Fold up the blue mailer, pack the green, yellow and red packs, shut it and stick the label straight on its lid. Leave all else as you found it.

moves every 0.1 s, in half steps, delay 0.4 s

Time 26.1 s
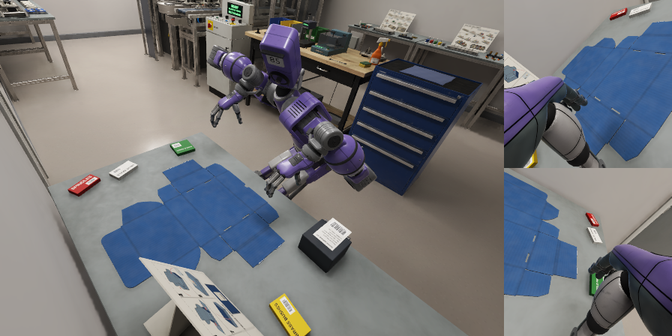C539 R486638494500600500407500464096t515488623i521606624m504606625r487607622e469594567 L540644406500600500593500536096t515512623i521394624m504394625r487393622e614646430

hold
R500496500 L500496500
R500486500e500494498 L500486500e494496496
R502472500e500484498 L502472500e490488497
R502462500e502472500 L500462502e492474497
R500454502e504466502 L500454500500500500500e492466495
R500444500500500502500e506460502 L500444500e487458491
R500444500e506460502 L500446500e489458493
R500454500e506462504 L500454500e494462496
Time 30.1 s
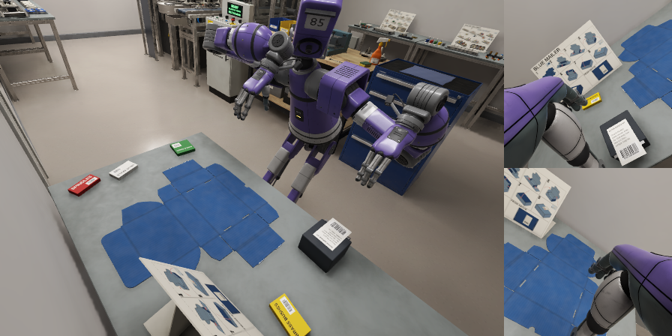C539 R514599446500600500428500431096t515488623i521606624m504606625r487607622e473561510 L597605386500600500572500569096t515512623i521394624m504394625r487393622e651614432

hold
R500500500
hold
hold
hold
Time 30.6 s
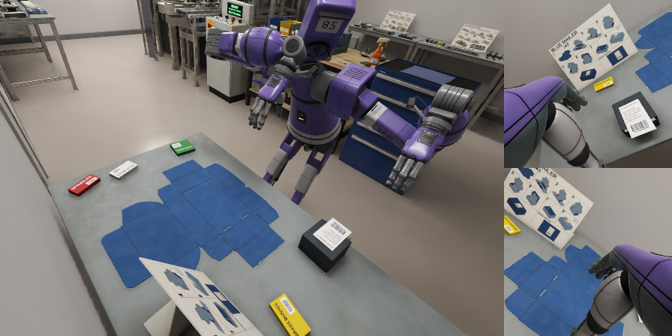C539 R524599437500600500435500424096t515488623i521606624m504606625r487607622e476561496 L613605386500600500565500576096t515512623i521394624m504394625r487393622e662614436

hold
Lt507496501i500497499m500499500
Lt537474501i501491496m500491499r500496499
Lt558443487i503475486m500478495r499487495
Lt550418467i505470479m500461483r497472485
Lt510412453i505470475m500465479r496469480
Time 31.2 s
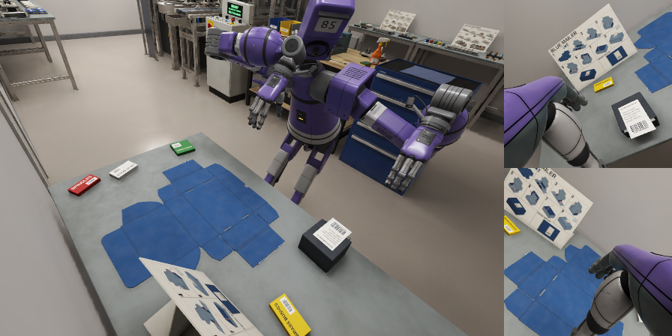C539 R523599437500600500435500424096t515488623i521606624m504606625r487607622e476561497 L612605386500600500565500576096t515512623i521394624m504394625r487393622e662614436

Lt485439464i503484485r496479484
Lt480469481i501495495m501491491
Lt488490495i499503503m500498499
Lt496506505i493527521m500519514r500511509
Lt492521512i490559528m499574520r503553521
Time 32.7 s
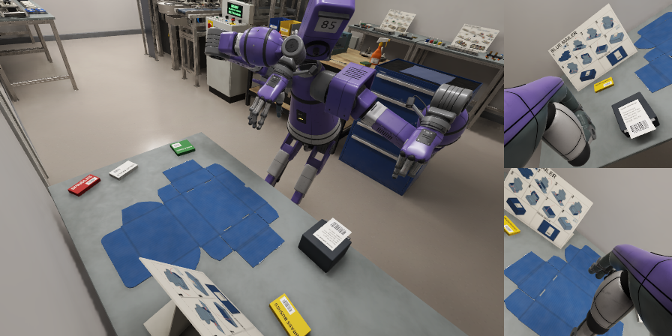C539 R523599437500600500435500424096t515488623i521606624m504606625r487607622e476561497 L612605386500600500565500576000t524453582i517447626m506457579r490460570e662614436

Rt510587453i505528478m500535479r496531480
Rt485561464i503516485r496521484
Rt480532481i501505495
Ri498497503m501500500
Rt495494506i493473521m500479515r500489509
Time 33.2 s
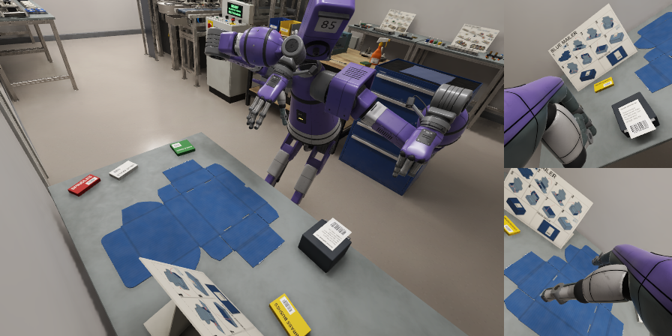C539 R523599437500600500435500424074t574540612i524627613m504630620r486621616e476561497 L612605386500600500565500576000t521456580i518452625m506456574r490460567e662614436

Rt492478512i491441528m500425517r503448521
Rt482464511i493421519m501399482r506409498
Rt471456500i497438506m502421455r507415458
Rt474464493m502467455r505453450
Rt483478494r502489469
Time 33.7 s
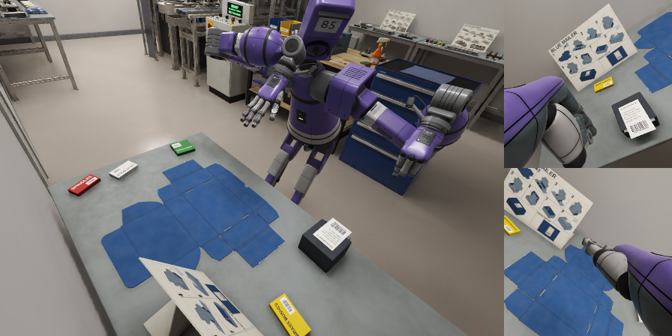C539 R523599437500600500435500424025t558600578i524634607m504646608r482640602e476561497 L612605386500600500565500576000t521456580i518452625m506456574r490460567e662614436

Rt491490496i500498499
Rt496498498i500497499r500500495
R500502500t497498499i500496499r500500496
R504506502502500496500i500498499
R512512505505498490500i500498500
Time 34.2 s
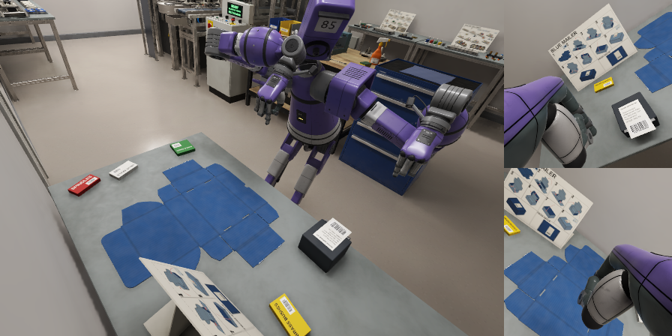C539 R523599437500600500435500424000t526548583i517554626m506544576r490540571e476561497 L612605386500600500565500576000t521456580i518452625m506456574r490460567e662614436

R521518506507496481500e492510503
R527524510510496473500e490512505
R537528515513496465500e486520505
R546528520517496459500e482528505
R554526526518498450500e481532508
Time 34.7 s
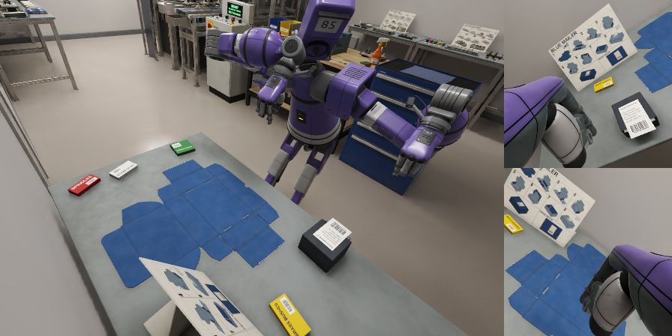C539 R525601438504600502436504423000t521545581i517548625m506543575r490540566e476562496 L612605386500600500565500576000t521456580i518452625m506456574r490460567e662614436

R565520529521500442500e481536508
R571508530525502434500e477540512
R573492532526506428500e477544512
R573476530530510421500e473550518
R568456525533516415500e477552518
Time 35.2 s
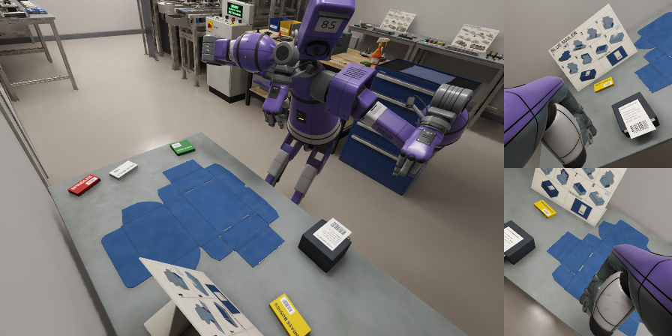C539 R537607443537592515445535424000t521544581i517547624m506543575r490540566e472568498 L612605386500600500565500576000t521456580i518452625m506456574r490460567e662614436

R557436515539522409500e476560522
R538420501543526406500e478562524
R515408483546532404500e480562528
R485404461552538403500e481562534
R453410442560544401500e483566535
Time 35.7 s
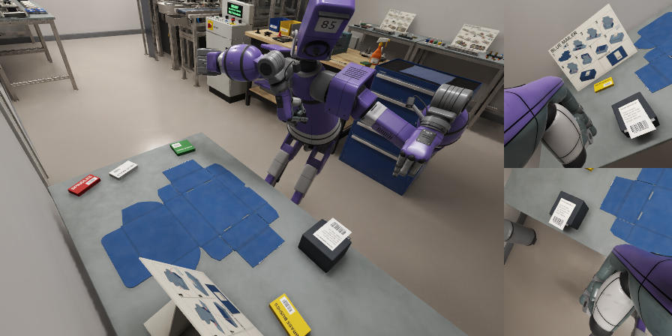C539 R559601452587541528481580443000t521544581i517547624m506543575r490540566e466580501 L612605386500600500565500576000t521456580i518452625m506456574r490460567e662614436

R421428422566546400500e485568539
R390456409572550402500e489568541
R364492401579552405500e492566547
R348540402585552407500e494566549
R342584412587552413500e498560550
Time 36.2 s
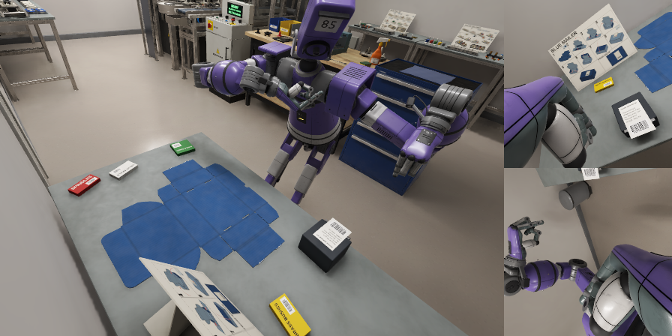C539 R560574444587451495547586480000t521544581i517547624m506543575r490540566e461595509 L612605386500600500565500576000t521456580i518452625m506456574r490460567e662614436

R348630432592550416500
R360666459596546418500e502552554
R383690491596542424500e504548554
R409700521595536430500e506542552
R434698549595532430500e508540552
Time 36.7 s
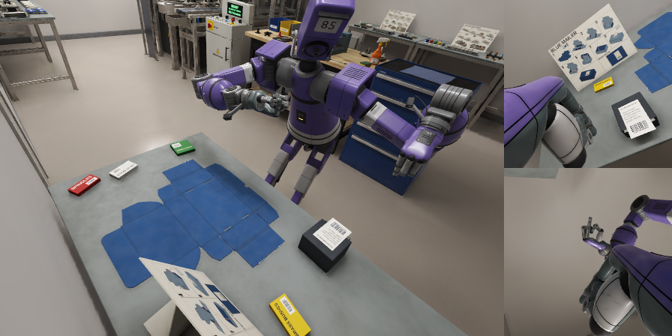C539 R522577416512440421595531491000t521544581i517547624m506543575r490540566e458611521 L612605386500600500565500576000t521456580i518452625m506456574r490460567e662614436

R460682573591528432500e510536549
R483648588581524437500e512530543
R497616591573518440500e511524539
R509584590566514443500e511522535
R515556585558512443500e513520531
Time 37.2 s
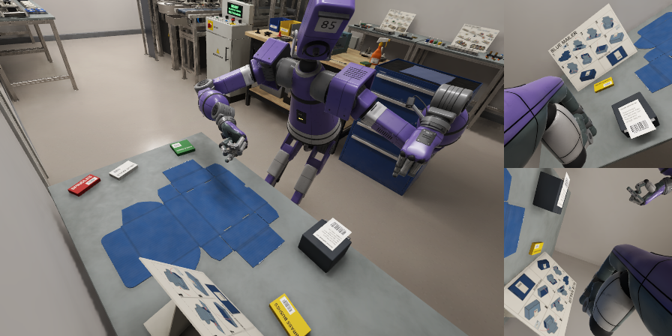C539 R491630415466534412590485459000t521544581i517547624m506543575r490540566e459624535 L612605386500600500565500576000t521456580i518452625m506456574r490460567e662614436

R516528577548508448500e512518529
R516508569540506451500e510516525
R515494559531504455500e510516521
R512484551525502460500e510514519
R507478542519500464500e509510513
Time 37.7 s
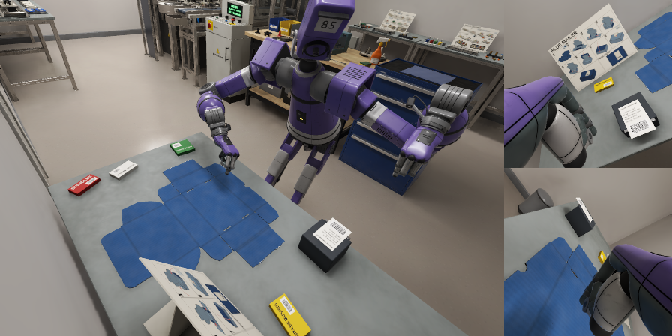C539 R491662441493592461570477432000t521544581i517547624m506543575r490540566e462631546 L612605386500600500565500576000t521456580i518452625m506456574r490460567e662614436

R505478538518498468500e509508511
R505480532514498475500e507508509
R504482524509498481500e505506508
R503486518505498488500e502504506
R501490510503498492500e502502504
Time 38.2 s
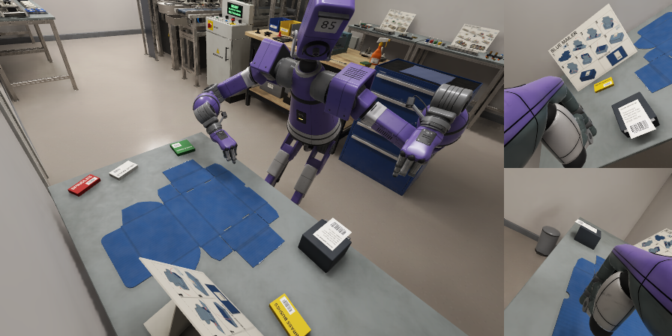C539 R496660458530594488558472423000t521544581i517547624m506543575r490540566e465635553 L612605386500600500565500576000t521456580i518452625m506456574r490460567e662614436

R500496504504500496500
hold
R500502500500500500500
hold
hold
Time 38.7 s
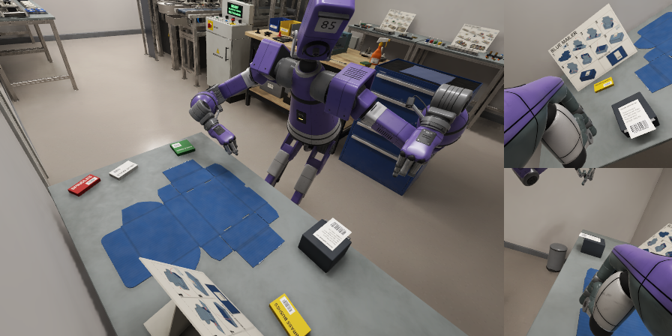C539 R498656464545589496554469422000t521544581i517547624m506543575r490540566e466636555 L612605386500600500565500576000t521456580i518452625m506456574r490460567e662614436

L500502500
L498506496502502502500
L493514493504504504500
L489524489505508508500e488522497
L483534485507510509500e482532495
L474544482509512513500e477536494
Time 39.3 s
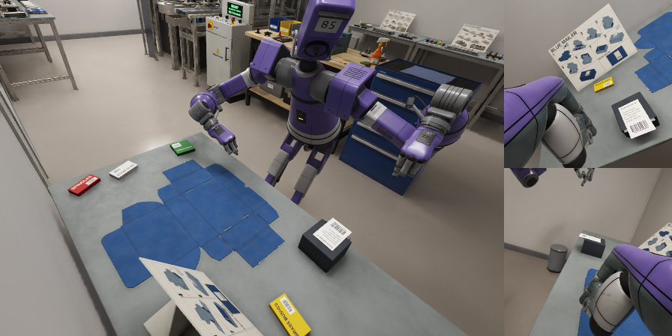C539 R498656465546589497554469422000t521544581i517547624m506543575r490540566e466636555 L612605386500600500565500576000t521456580i518452625m506456574r490460567e662614436

L464552479509516515500e473538494
L452560478509520517500e465544491
L438562479510522519500e457546487
L422566480510526521500e449548484
L404566484508528523500e440546483
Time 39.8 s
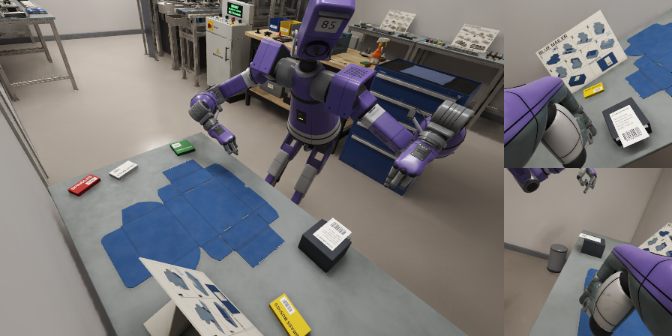C539 R498656464546589497554469422000t521544581i517547624m506543575r490540566e466636555 L607614382491599507572501570000t521456580i518452625m506456574r490460567e659619435

L387566489508532523500e430544480
L367562497506534524500e420540476
L352554506502536522500
L343546515498538522500
L336536525496538520500e402516476
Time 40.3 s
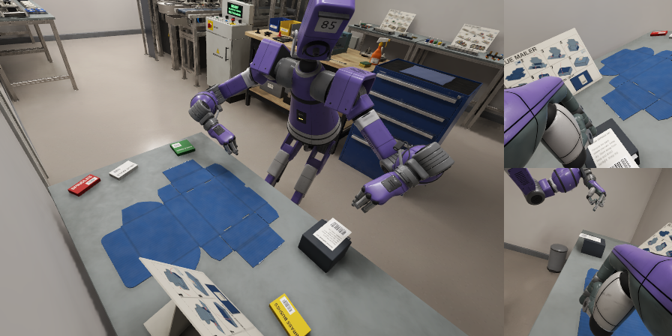C539 R498656464546589497554469422000t521544581i517547624m506543575r490540566e466636555 L586631377476595520585511551000t521456580i518452625m506456574r490460567e646631431

L334524537491538517500e404504476
L335516547487538515500e402496478
L340508553485536513500e402488482
L352502556483534511500e408480483
L364498561481534510500e413474487
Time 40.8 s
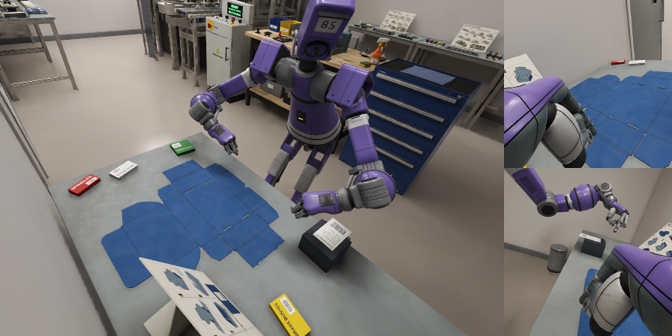C539 R498656464546589497554469422000t521544581i517547624m506543575r490540566e466636555 L544644380468590531595527518000t521456580i518452625m506456574r490460567e622639423

L384496558481530508500e423472492
R500498500 L398494554478526506500e431468496
L414496549478522504500e440470497
L431496542480520504500e450472498
L445496535484516503500e460474499
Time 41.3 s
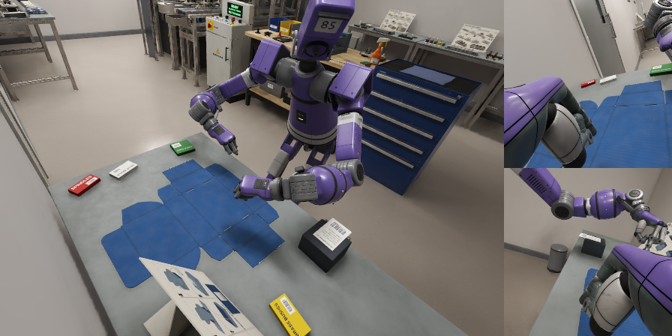C539 R498656464546589497554469422000t521544581i517547624m506543575r490540566e466636555 L504645395470591528592535481000t521456580i518452625m506456574r490460567e596634417

L460496525486512503500e470478500
L473498516490508501500e480486502
L485498509494504500500
hold
hold
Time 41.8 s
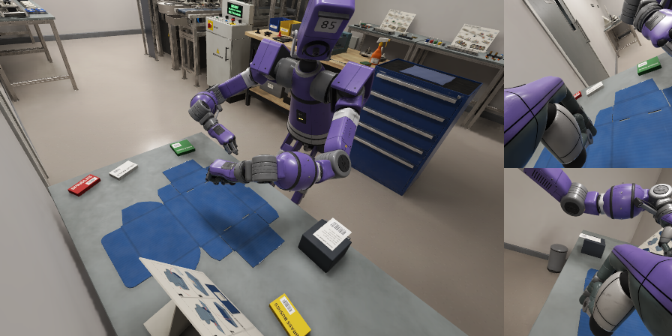C539 R497656464546589497554469422000t521544581i517547624m506543575r490540566e466636555 L484645405473595518585532458000t521456580i518452625m506456574r490460567e580626416

L500500500
hold
R502502498 L498506502
R511514489 L487534515
R522526478 L476566528
R526534474 L473582532
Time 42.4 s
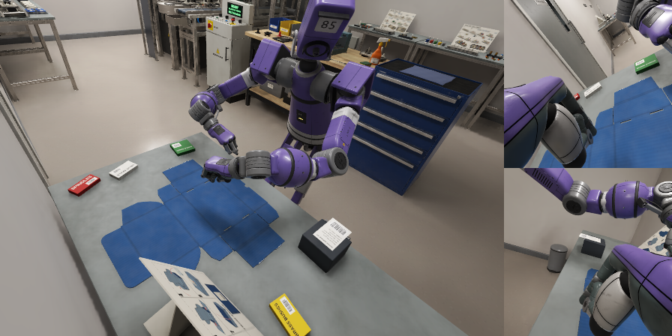C539 R498656464546589497554469422000t521544581i517547624m506543575r490540566e466636555 L481644407473595515584531455000t521456580i518452625m506456574r490460567e577624416

R522536476 L474582530
R518540480 L480584526
R513546487 L486586519
R505546494 L491582511
R502540498 L496570504
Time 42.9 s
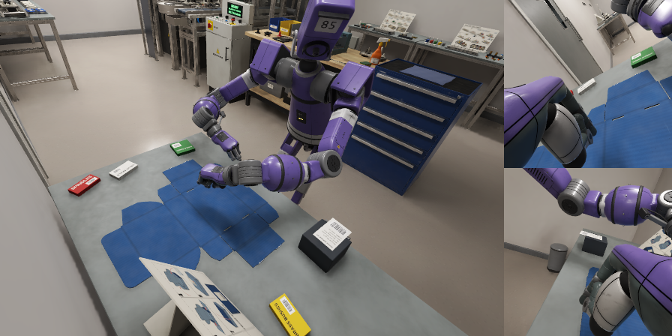C539 R502662460546589497554469422000t521544581i517547624m506543575r490540566e468639552 L476658413473595515584531454000t521456580i518452625m506456574r490460567e574629420

R500532500 L500552502
R500526502 L500538500
R500514500 L500520500
R500506500 Li499498501
hold
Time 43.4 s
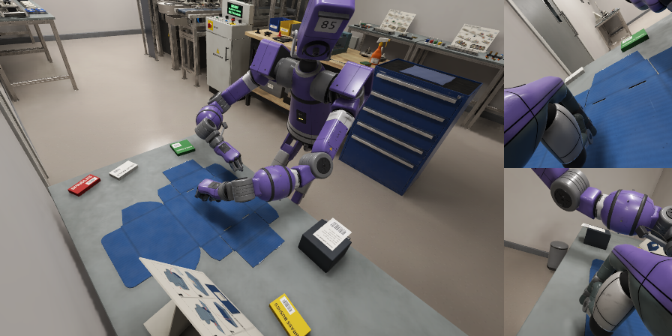C539 R504673458546589497554469422000t521544581i517547624m506543575r490540566e472644549 L473679416473595515584531454000t521456580i518452625m506456574r490460567e570636428

hold
Li499497501
hold
R498500496
R496500496 Li499496501
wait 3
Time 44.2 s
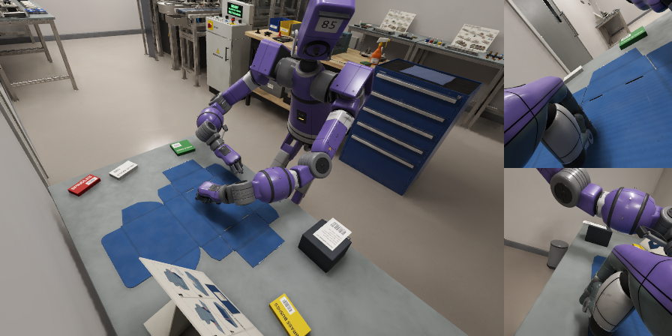C539 R505675458546589496554469422000t521544581i517547624m506543575r490540566e473645550 L473681416472595515583532455000t521456580i517454624m506456574r490460567e569637429

R498524498505500494500 L500520498i499495502
R496544498509502489500 L500526498
R496540498507502491500
R494526496 Li498494502
R487514489 Li499495502
R481512486 Li499494502
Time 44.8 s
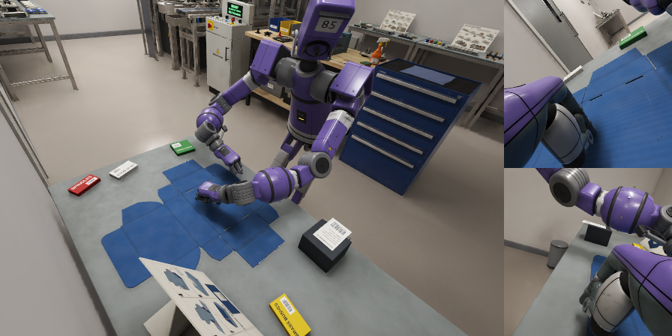C539 R504677458547588498553469421000t521544581i517547624m506543575r490540566e474645549 L473681416472595515583532454000t521456580i518454624m506456574r490460567e569637429

R485512489
Ri499503501
R494512496 Li498493502
Ri499503501
R494512496498500504500i499503501 Li498493502
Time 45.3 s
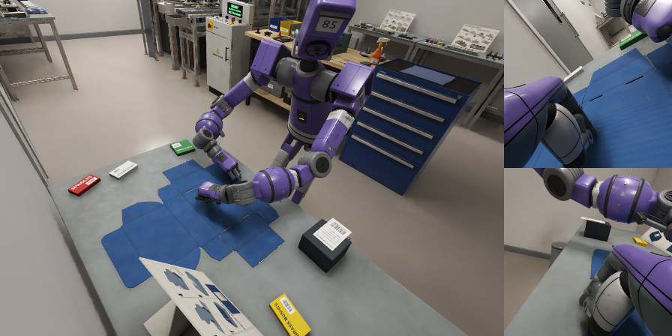C539 R503681456551586500552469420000t521544581i518546624m506543575r490540566e475647546 L473681416471595515583532455000t521456580i517453624m506456574r490460567e569637429

R496512498491500513500i499504501 L504528504
R496512500482502524500 L509528509i498492502
R496510500476502530500 L509528509
R496510500474500530500
R496510500474500530500 Li499495501
R496510500474502530500i499505502 Li499496501
